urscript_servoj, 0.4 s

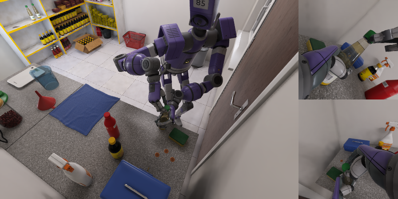R joints 8 73 42 131 64 -75 82, 457 -357 1066, 36 43 -83, 76 -65 -1, 19, tips 11 31 123, 22 65 126, 10 64 125, -10 43 56. L joints 75 -18 -85 68 -33 -40 167, 464 -395 950, 14 -98 -13, -99 -14 1, 0, tips 17 -38 121, 21 -55 122, 5 -42 118, -12 -50 118. Torso joints 410. Camera 841 -563 1632, -62 20 -76, 30 95 0
servoj([0.1319, 1.2681, 0.7252, 2.2907, 1.1138, -1.3107, 1.4312]) # right
rq_move(205) # right
set_thumb([0.011, 0.031, 0.123]) # right
set_index([0.022, 0.065, 0.126]) # right
set_middle([0.010, 0.064, 0.125]) # right
set_ring([-0.010, 0.043, 0.056]) # right
servoj([1.3169, -0.3186, -1.4891, 1.1864, -0.5826, -0.7014, 2.9163]) # left
rq_move(255) # left
set_thumb([0.017, -0.038, 0.121]) # left
set_index([0.021, -0.055, 0.122]) # left
set_middle([0.005, -0.042, 0.118]) # left
set_ring([-0.012, -0.050, 0.118]) # left
set_torso([0.410])

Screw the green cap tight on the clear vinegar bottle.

servoj([0.1296, 1.2700, 0.7214, 2.2990, 1.0950, -1.3139, 1.4471]) # right
rq_move(194) # right
set_thumb([0.010, 0.029, 0.123]) # right
set_index([0.024, 0.068, 0.126]) # right
set_middle([0.008, 0.067, 0.126]) # right
servoj([1.3118, -0.3288, -1.4917, 1.1820, -0.5907, -0.7246, 2.9092]) # left
set_thumb([0.014, -0.051, 0.118]) # left
set_index([0.021, -0.053, 0.121]) # left
set_middle([0.005, -0.042, 0.119]) # left
set_ring([-0.012, -0.048, 0.117]) # left
